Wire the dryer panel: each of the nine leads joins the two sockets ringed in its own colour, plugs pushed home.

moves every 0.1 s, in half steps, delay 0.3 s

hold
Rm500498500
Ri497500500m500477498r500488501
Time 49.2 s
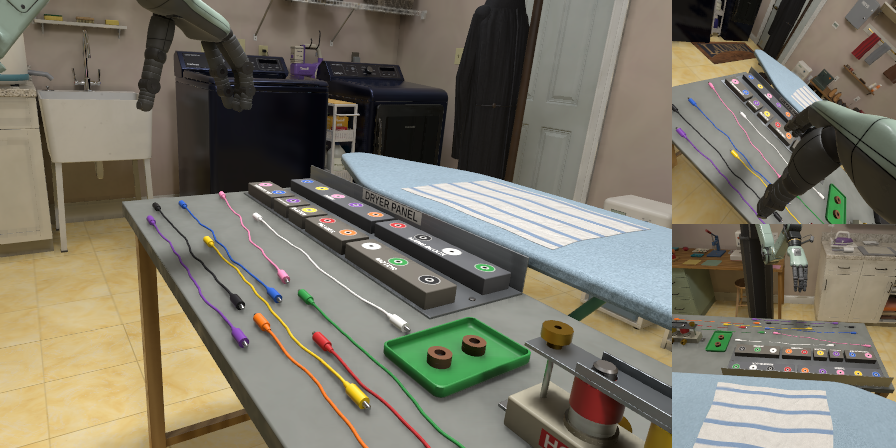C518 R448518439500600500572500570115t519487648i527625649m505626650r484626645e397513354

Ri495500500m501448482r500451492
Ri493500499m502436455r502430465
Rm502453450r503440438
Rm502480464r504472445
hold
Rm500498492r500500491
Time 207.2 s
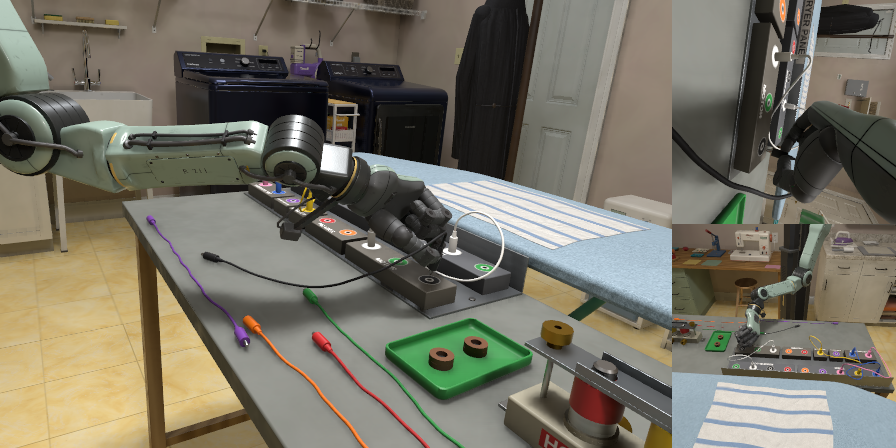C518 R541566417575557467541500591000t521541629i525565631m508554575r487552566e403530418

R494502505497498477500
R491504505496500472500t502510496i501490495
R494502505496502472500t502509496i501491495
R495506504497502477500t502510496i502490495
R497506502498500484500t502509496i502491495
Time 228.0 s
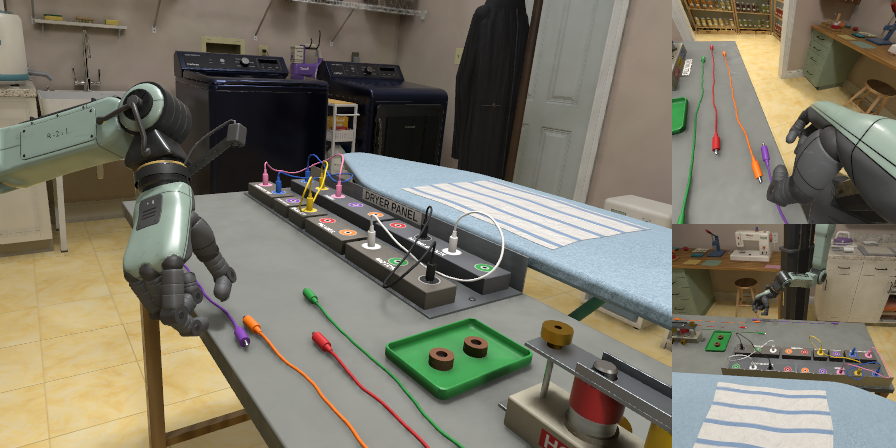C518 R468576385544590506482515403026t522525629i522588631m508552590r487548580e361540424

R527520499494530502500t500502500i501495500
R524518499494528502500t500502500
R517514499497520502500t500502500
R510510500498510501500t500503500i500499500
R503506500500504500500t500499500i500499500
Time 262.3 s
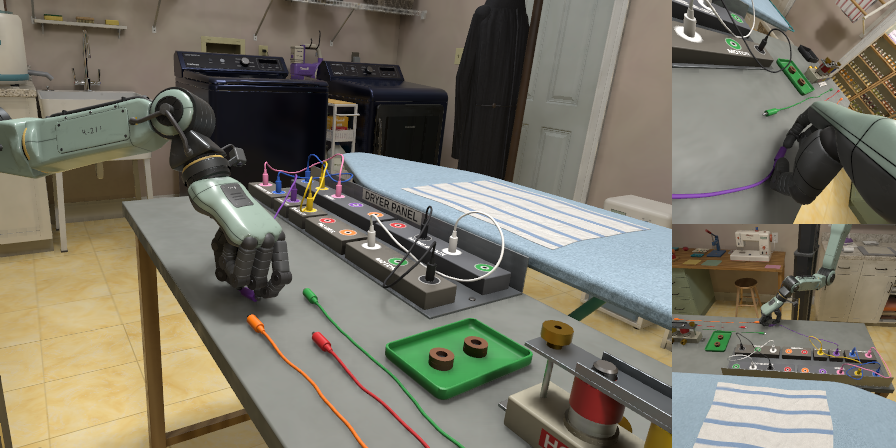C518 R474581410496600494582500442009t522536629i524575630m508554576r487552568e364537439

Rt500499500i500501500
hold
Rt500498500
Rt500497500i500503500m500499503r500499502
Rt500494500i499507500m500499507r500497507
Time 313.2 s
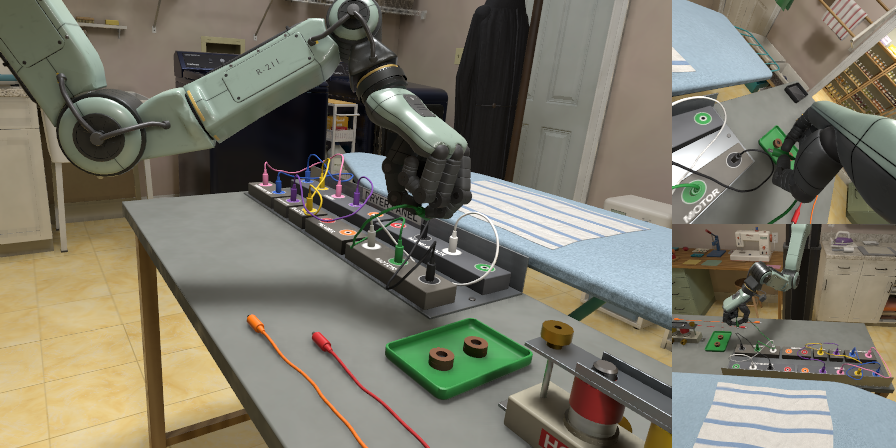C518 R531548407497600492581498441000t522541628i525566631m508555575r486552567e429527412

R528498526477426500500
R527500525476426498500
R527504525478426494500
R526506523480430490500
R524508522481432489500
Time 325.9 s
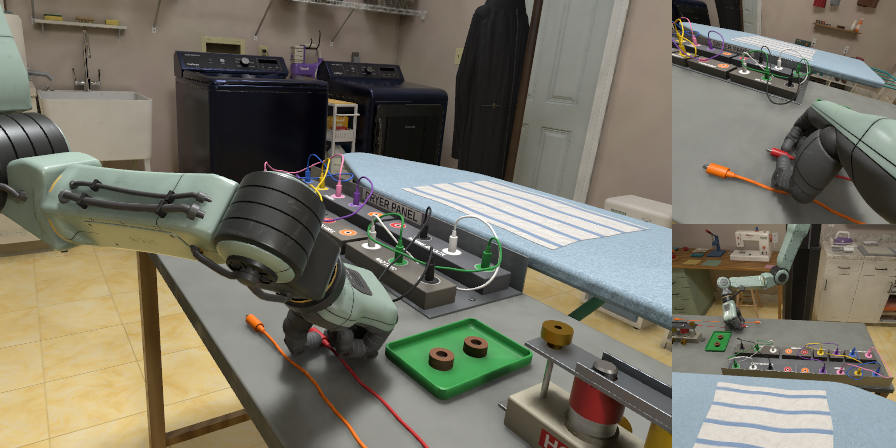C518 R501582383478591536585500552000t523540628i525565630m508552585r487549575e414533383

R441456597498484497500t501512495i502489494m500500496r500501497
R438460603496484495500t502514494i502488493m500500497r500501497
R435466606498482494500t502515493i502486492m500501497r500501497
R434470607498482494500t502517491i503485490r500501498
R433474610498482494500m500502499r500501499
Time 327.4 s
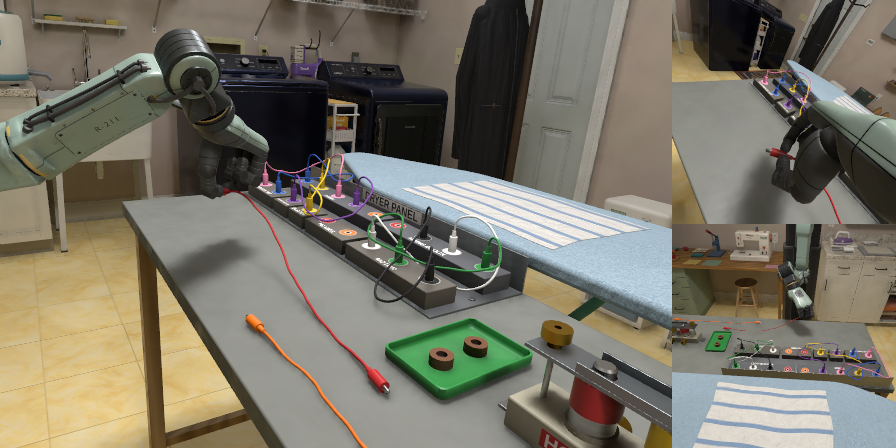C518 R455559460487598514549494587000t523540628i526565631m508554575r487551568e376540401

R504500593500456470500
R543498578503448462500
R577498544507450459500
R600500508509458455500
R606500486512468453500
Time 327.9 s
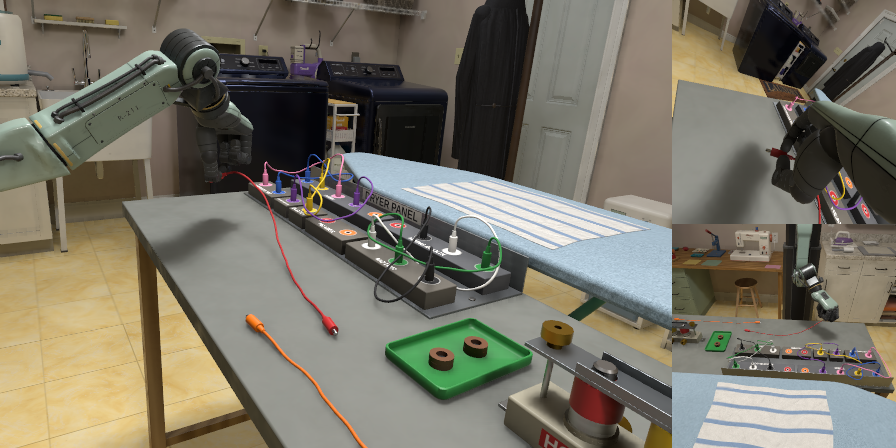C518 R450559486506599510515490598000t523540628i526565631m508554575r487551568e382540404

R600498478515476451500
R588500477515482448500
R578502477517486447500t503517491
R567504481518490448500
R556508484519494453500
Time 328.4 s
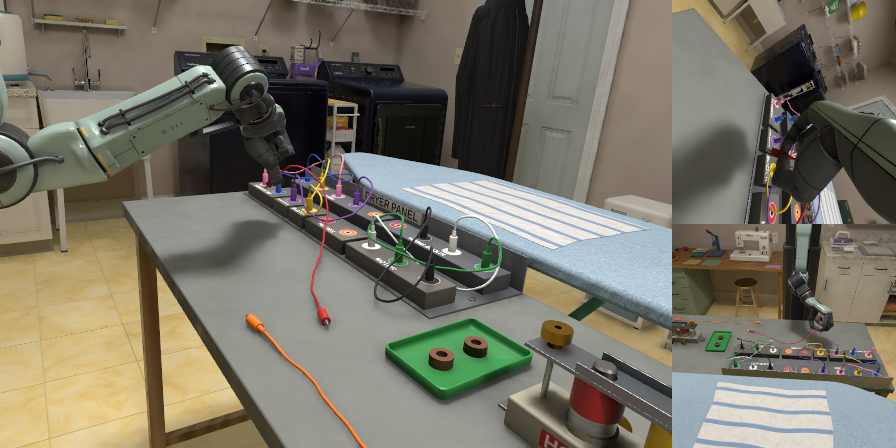C518 R480558487546584528474483595000t523540628i526565631m508554575r487551568e392539408

R549512485520496454500
R543516487518498458500
R534522489516498462500
R524526492514500472500
R517528492508500481500
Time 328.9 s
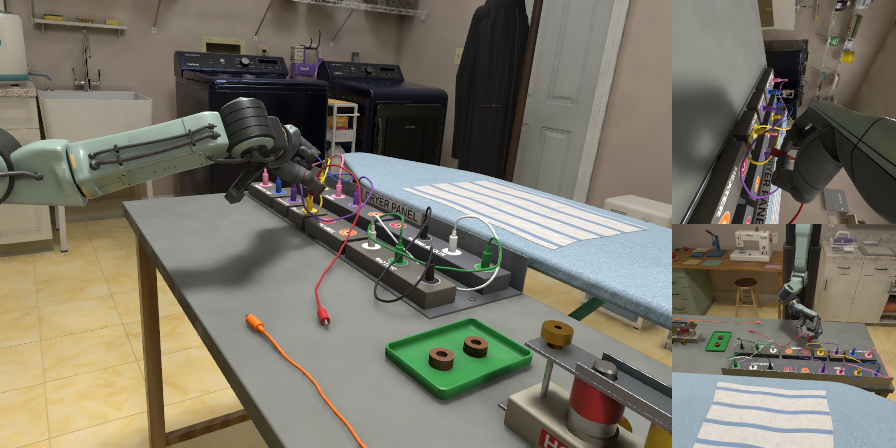C518 R496559483572555543461481590000t523540628i526565631m508554575r487551568e389540405

R508524497504500489500t503515493i502486492
R503516500t502511495i501490494r500501499
R501510502t502507497i501493496m500501499
hold
R500500500
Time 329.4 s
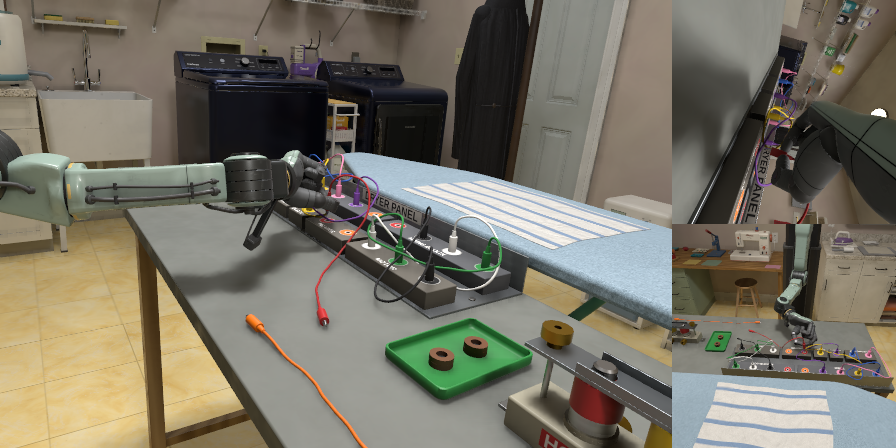C518 R501564482581536547457481588000t523540628i525565631m508554575r487551568e388540404

Rm500500501
hold
hold
R500492500496500498500
R498482501493500498500
R499470506488500494500
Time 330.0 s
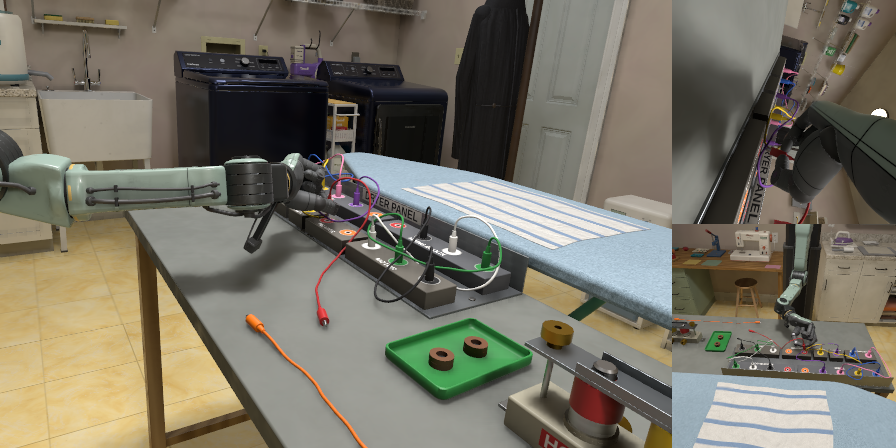C518 R502565482581536547457481588001t524540628i525565631m508555576r487552567e388540404

R502462509482498493500
R509466515482500493500
R517478522484500495500
R518490519490500497500t501509496i501492495r500499501
R514496512t501507497i501493496
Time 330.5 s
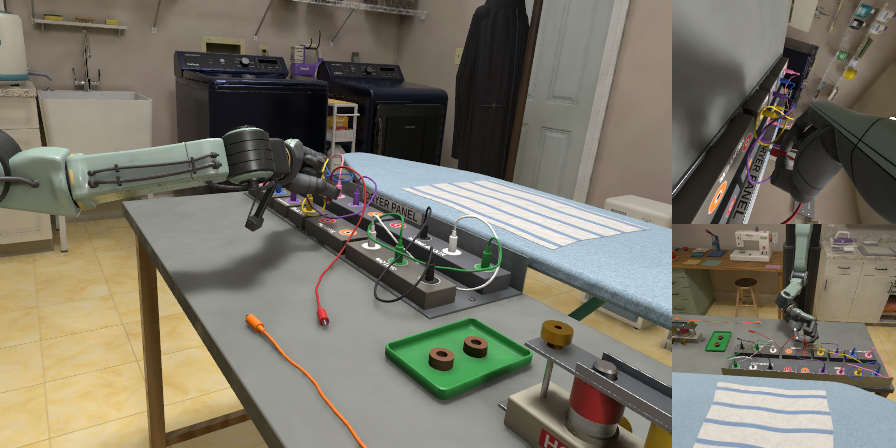C518 R502557483582537543456494590001t524540628i525565631m508555576r487552567e389540405

R505500506
hold
R500500500
hold
hold
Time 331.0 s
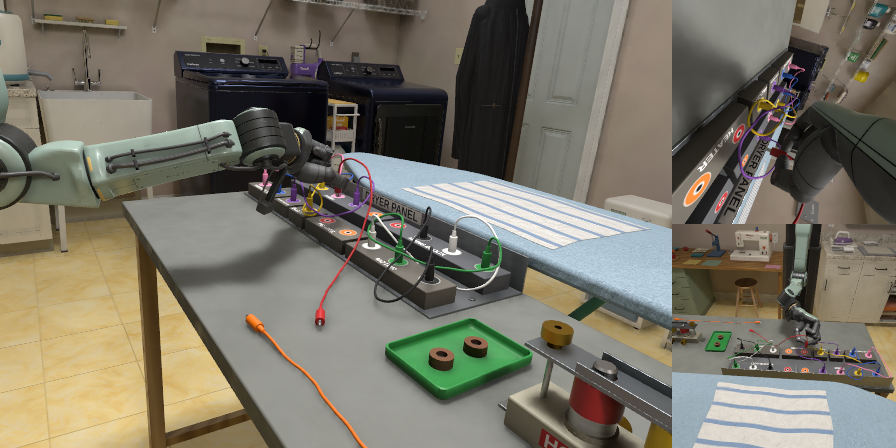C518 R505556487583538541456499590001t524540628i525565631m508555576r487551568e393539407

hold
R499504498
R500512497
R501522494
R499530493
R498534494
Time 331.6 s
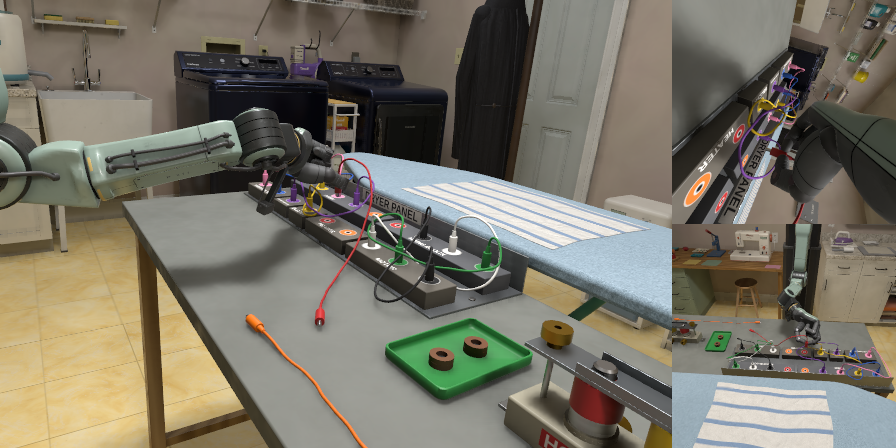C518 R505557486583538541456499590001t524540628i525565631m508555576r487551568e393539407

R495534494
R487522493t499509497i501491496
R478510492t499509496i501490495
R481502492497500500500t500511495i502489494
R489500496t501509496i502491495r500501499
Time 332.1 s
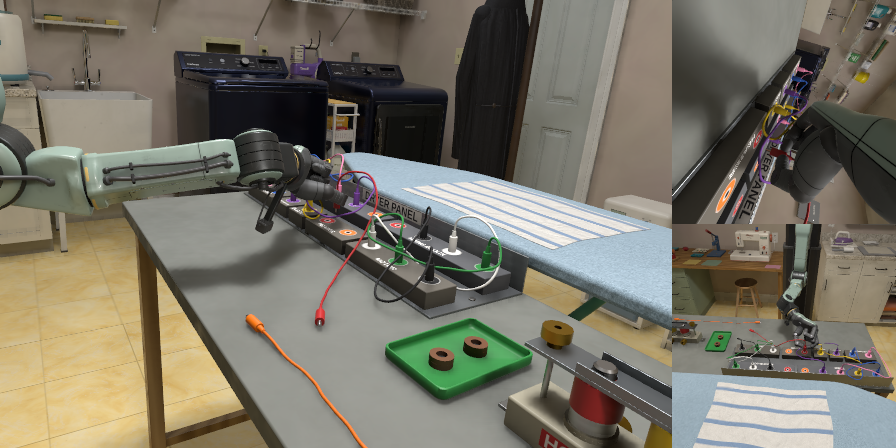C518 R505564485583538541456498590001t524540628i525565631m508555576r487551568e392540406

R494500499
hold
hold
hold
hold
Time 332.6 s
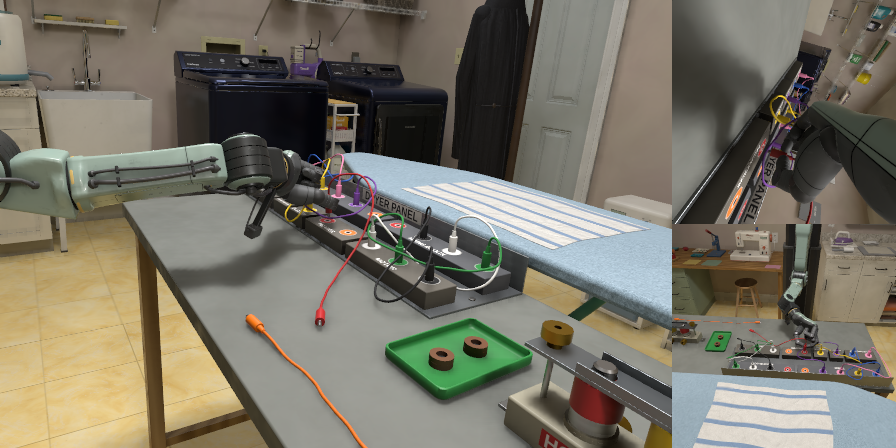C518 R501566483583539541456499590001t522540629i525565631m508555576r487552567e388540405

R500502500502500503500
R500502500505500506500
R500502500505500506500
R502504499504500505500
R500506500
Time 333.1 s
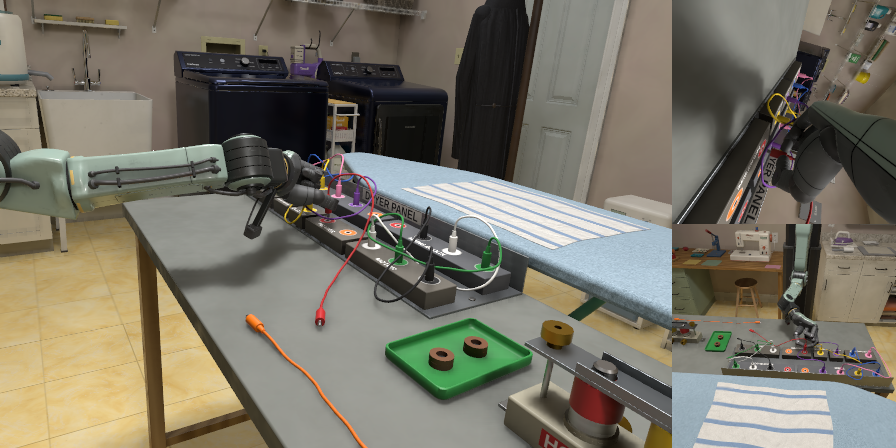C518 R501566483582540542456497590001t522540629i525565631m508555576r487552567e388540405

R500508500
R500514500
R500516500
Rt501510496i502490495r500499501
Rt502512495i502488493
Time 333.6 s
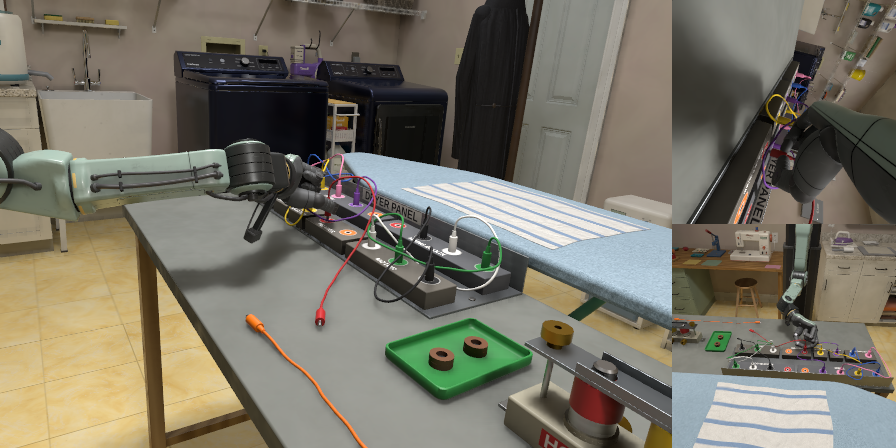C518 R501568483581541542456494590001t522540629i525565631m508555576r487552567e389540405

Rt502513494i502487492
Rt503515493i501485491
Rt503517492i502483490
Rt504519491i504482489
Ri504482488
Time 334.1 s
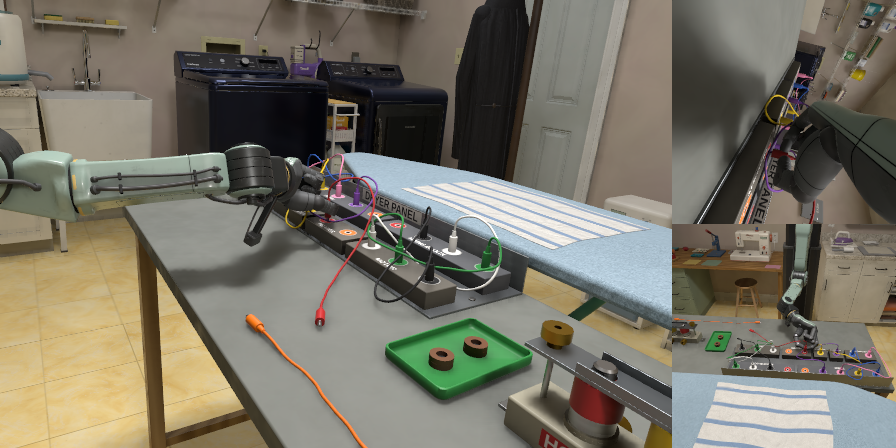C518 R501569483581541542456494590000t520540628i525565631m508555576r487551568e389540405

hold
R500500500502500503500
R500496500506500505500
R499496498
R498498497503500500500t503516492i503484490r500501499
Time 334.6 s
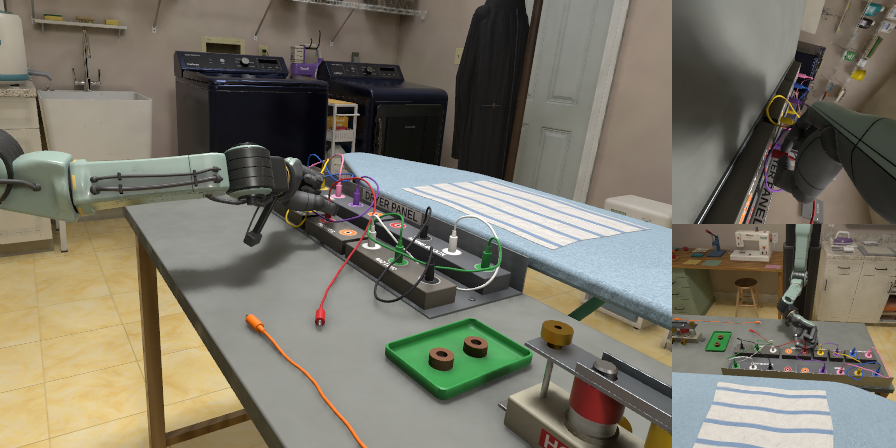C518 R501569483581541542456494590000t521541629i525565632m508555576r487551568e389540405

R494500489t502511495i502488493m500500499
R491502482t502510496i502490494
R489502476
R488502471t502512495i502488493
R488502469t503513494i503486492m500500501
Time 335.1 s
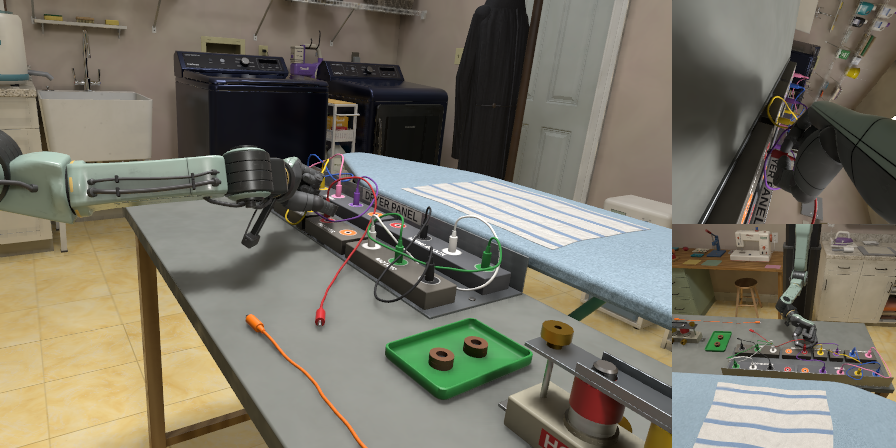C518 R500568481580541544456490589000t521541629i525565632m508555575r487552567e387540404

R490500470t503515493i503485491
R489502473t503517492i504483489
R488504479t503516492
R491510485t503513494i503486491
R496512488m500500499
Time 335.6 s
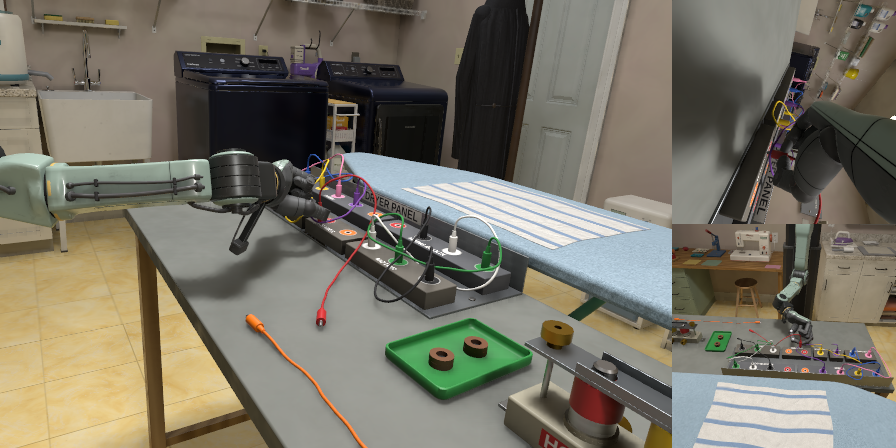C518 R497568474580541544456490589000t521541629i525565632m508555576r487552567e383540403

R499508493t502510496i502489494
hold
hold
Rm500500501
hold
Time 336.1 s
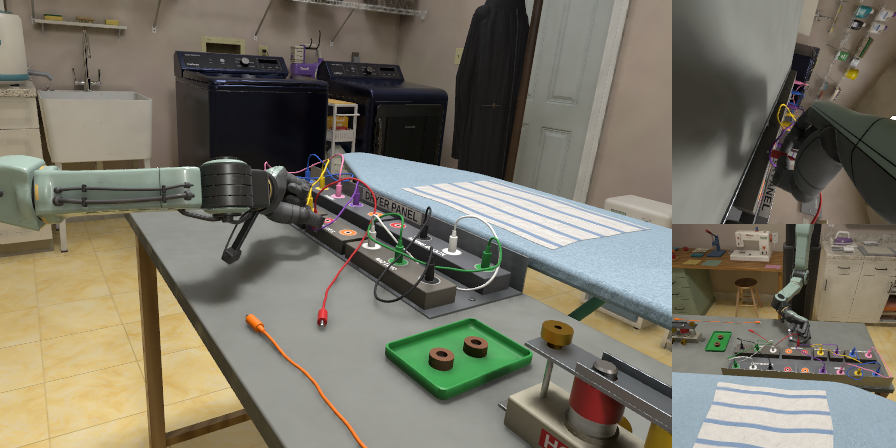C518 R495570471580541544456490589000t521540629i525565632m508555575r487552567e381540402

hold
hold
R500492500
R500480500
R501466504499500498500
R505456509496500498500
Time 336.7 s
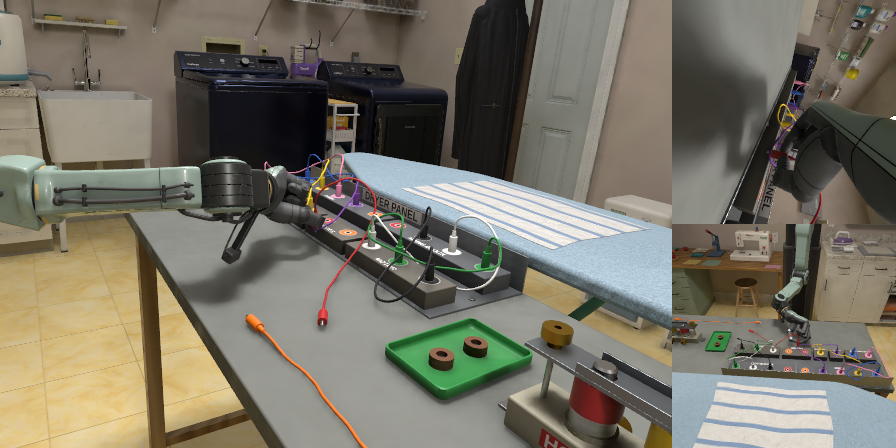C518 R495570471580541544456490589000t521540629i525565632m508555576r487552567e381540402

R512460521495500496500
R520470535
R526482543498498497500
R527496542
R525510539498500497500t502511495i503489493r500499501
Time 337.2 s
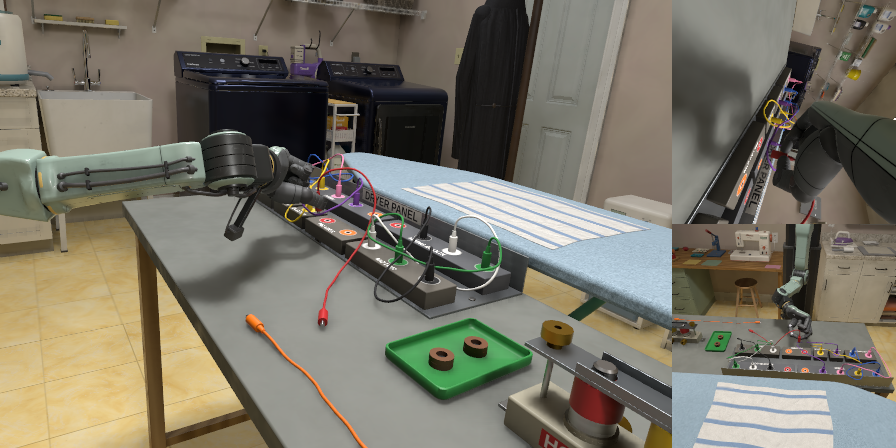C518 R496561473581541542456493590000t521540629i525565632m508555576r487552567e382540403

R519522534498500497500t502513494i503487492
R505532516498500497500t502515493i502486491
R494534502496500495500t503516492i501484490
R486524495t503515492i503485490
R487510493t502511495i502489493m500500499r500501499
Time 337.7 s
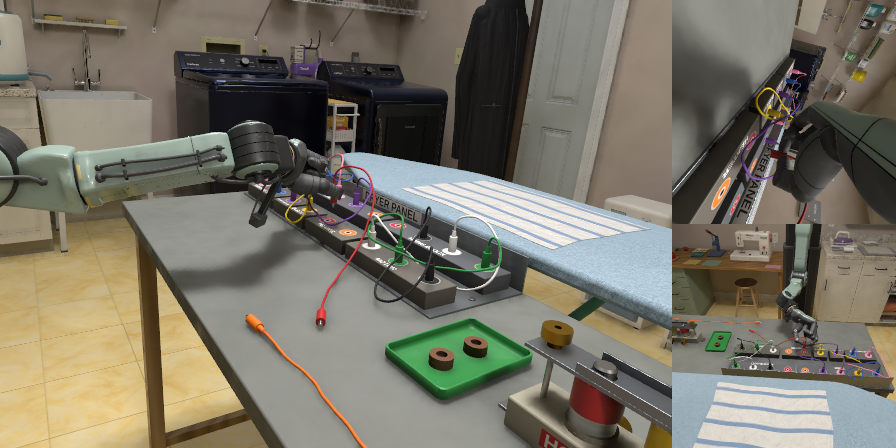C518 R503562484582540542456497590000t521540629i526564632m508555576r487551568e391540406

R491502495t502510496
hold
hold
hold
hold
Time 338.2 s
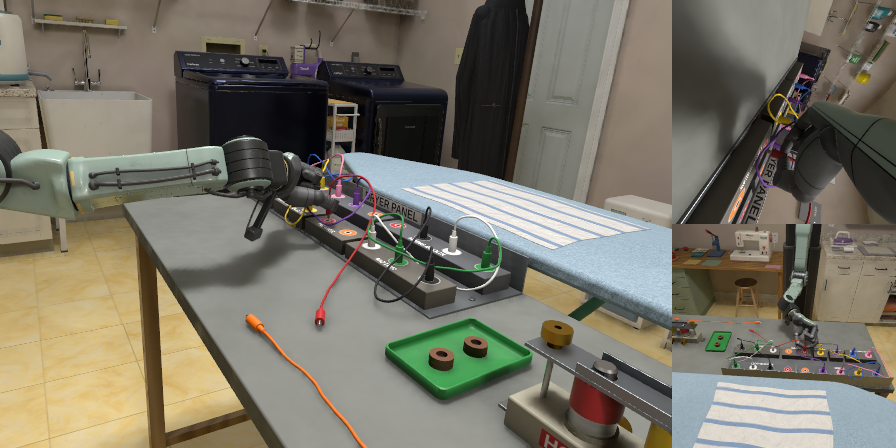C518 R501567483582539541456499590000t521540629i525564632m508555575r487552567e388540405

hold
R497500500504500499500
R496502498510502500500
R498504497
R499506498
R499512498
R500516500
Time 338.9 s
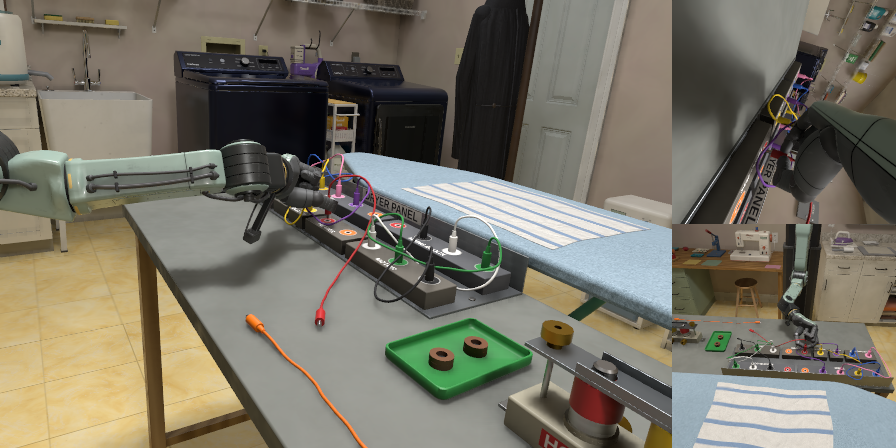C518 R500567483583537542456496590000t521540629i525564632m508555575r487552567e387540405

R500512500t502511495m500500501r500499501
Rt503513494i503487492
Rt503515493i503486491
Rt503516492i503484489
Rt504518491i504482488
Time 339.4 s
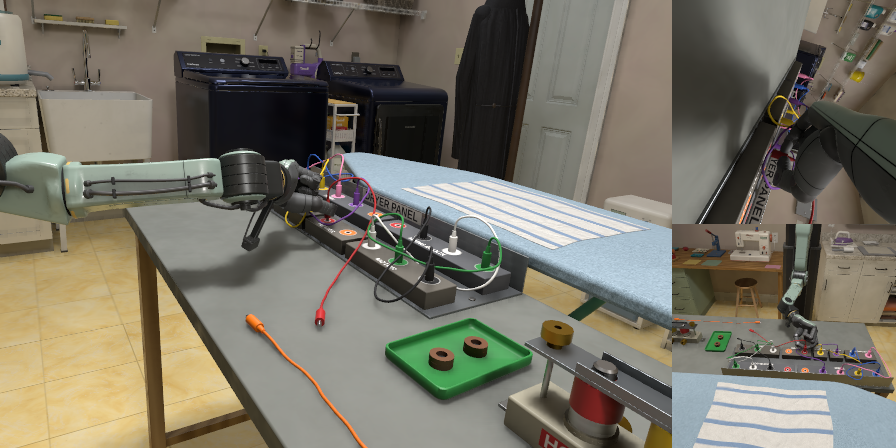C518 R500569483583536542456495590000t521540629i525564632m508555575r487552567e387540404

Rt505523487i505478484
R500506497504500502500t506529482i506473478
R500506497507500502500t506530481i507472477
R502508499505500504500
R500510500504500502500
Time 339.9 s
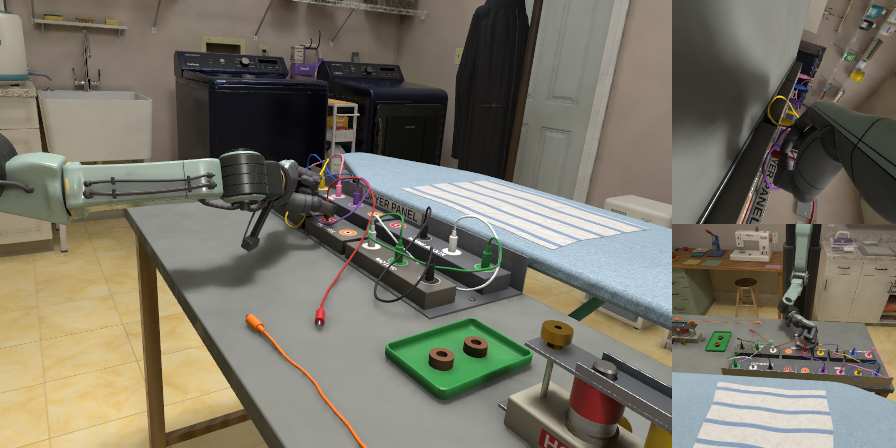C518 R500569483583537542456495590000t520541629i525564632m508555576r487551568e387540404

R500516500
R500522500
R498526501
R498528501
R498534501
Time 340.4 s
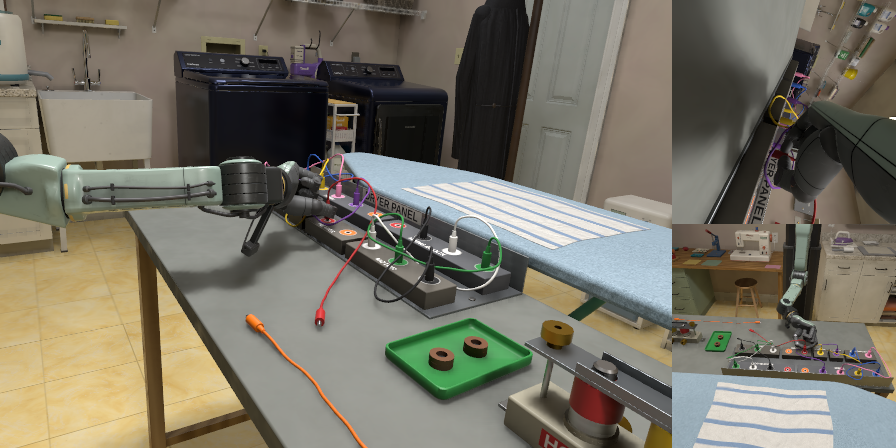C518 R500569482583535544457490590000t520541629i525565633m508555576r487551568e387540404

R498530501
R497530500
Rt508529481i507470475
hold
hold
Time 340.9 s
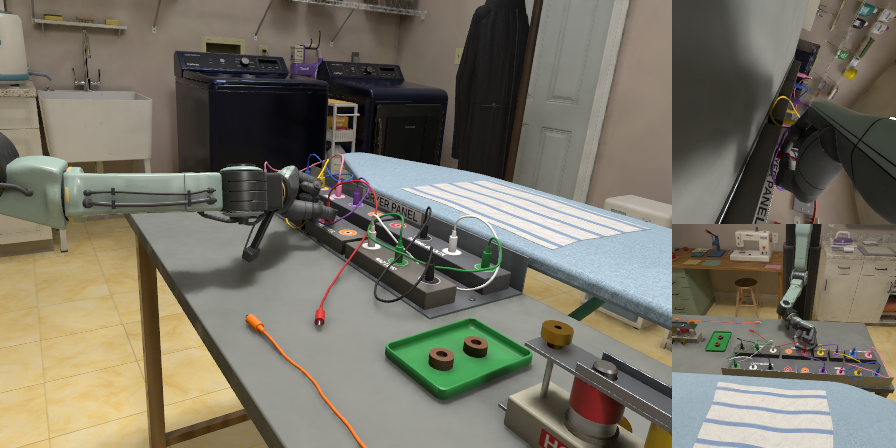C518 R501571483583535544457490590000t518542628i524565633m508555576r487551568e388540405

R498514501
R498502501
R498498501498498501500
R498494501
hold
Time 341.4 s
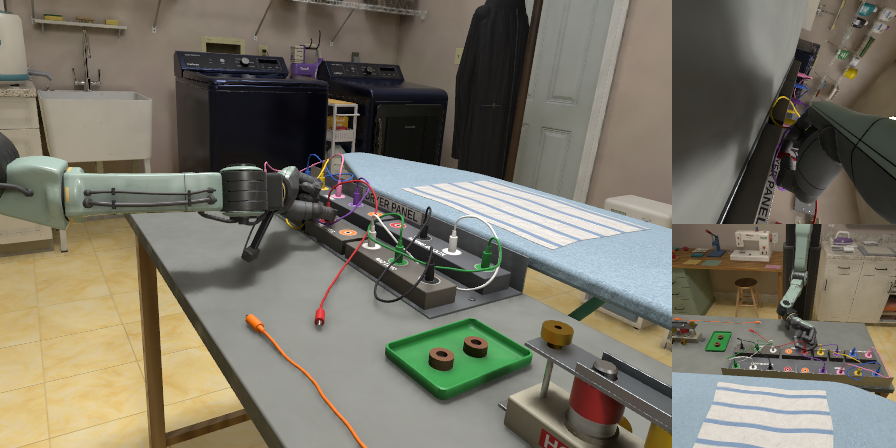C518 R501571483582536544457490590000t517542628i525565633m508555576r487551568e387540404

hold
R497500500t508529482i507471476
R497504500t506519489i504482485m500499503r500499502
Rt505500499i500505495m500499507r500497507
Rt504482500i498523497m499498512r500498508
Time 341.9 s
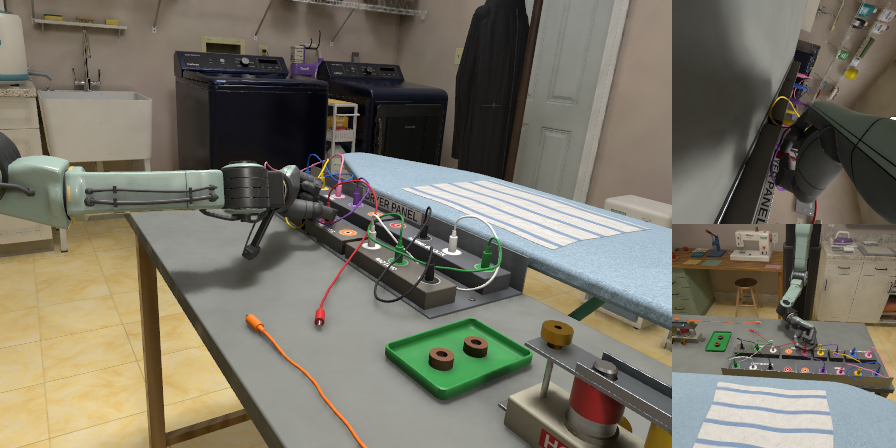C518 R501571483582536544456490589000t518542629i525565633m508555576r487551568e387540404

Rt504480501i497526498r500499507
Rt501482502i497525500m500500507r500500506
R492496496t500493500i498515499m500500503
R483492491
R468482479
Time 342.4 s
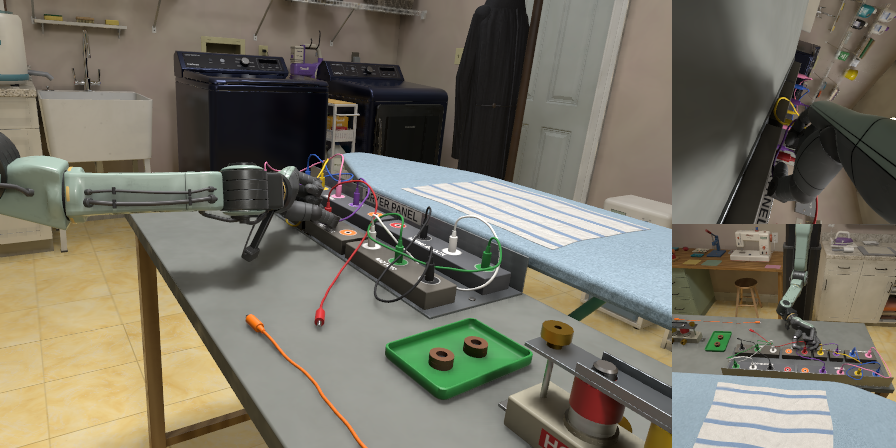C518 R500571483582536544456490589025t522526629i523587630m508552588r487549576e387540404

R459472466498502504500i499500500
R467470442491506515500t500501500i500497501
R486476417485510527500i501493501
R510490399481514535500i501493501
R528504390479516542500
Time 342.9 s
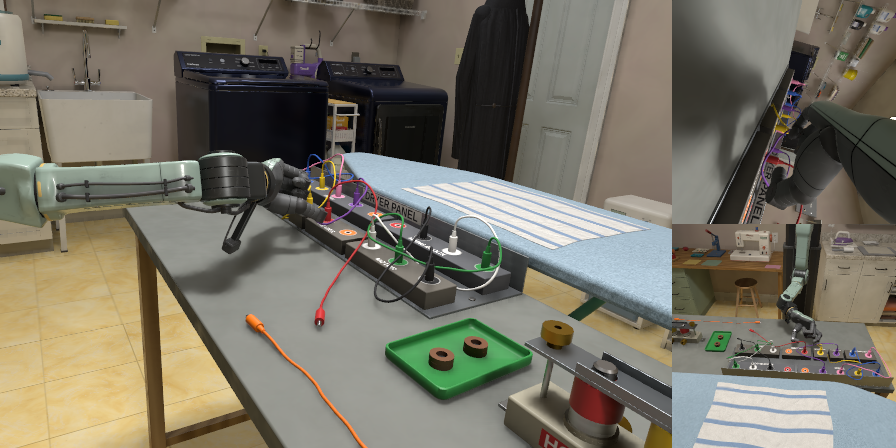C518 R493567476581539543457490590034t522522629i521598629m508552590r487549580e380540402

R535508385480518546500
R536510383481518547500
R536510383481518547500
R536508383481518547500
R536508383484518548500
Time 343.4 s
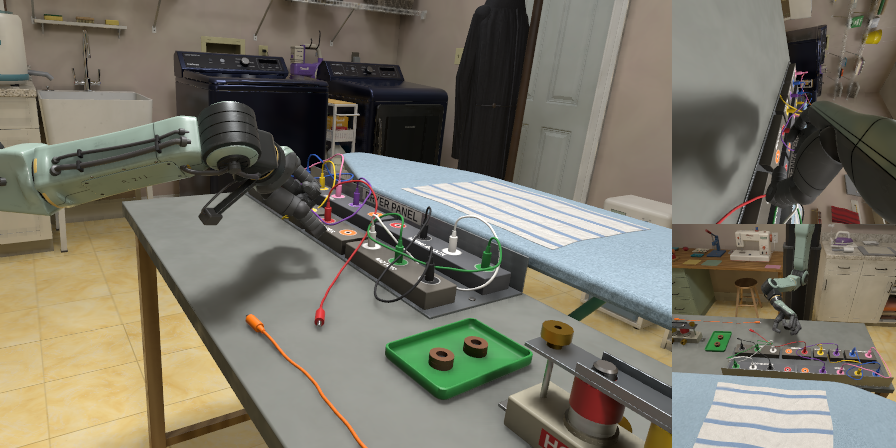C518 R496567447566571524472493596029t522523629i522590630m508552590r487549580e384540402

R535510385487518548500
R532508394489518544500
R528506405491516540500
R522506424493512533500
R517504441496510524500
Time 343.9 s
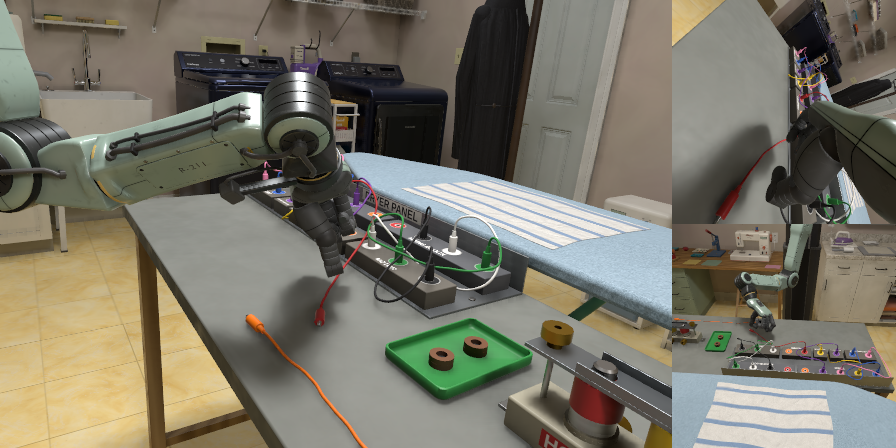C518 R504571415531595505490498599029t522523629i522590630m508552590r487549580e409536397

R512502460497506515500
R506500478497504510500
R503500490
hold
hold
